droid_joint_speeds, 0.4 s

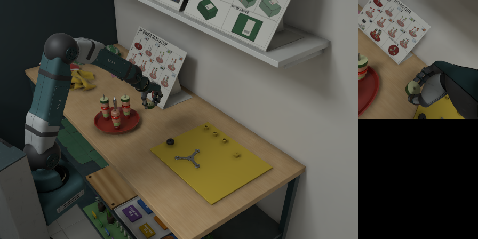R joints 0 19 113 10 11, 613 19 161, 3 12 -99, 99 -16 1, 31, tips 15 23 125, 24 70 125, 6 68 125. Torso joints 659. Base. Camera -461 -941 1081, 66 49 -57, 60 -80 0

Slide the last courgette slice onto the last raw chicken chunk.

[-0.41, -0.24, 0.13, 0.12, 0.00, 0.84, 0.000, 0.000, 0.000, 0.000, 0.000, 0.000, 0.000, 0.000, 0.000, 0.000, 0.000, 0.000, 0.000]
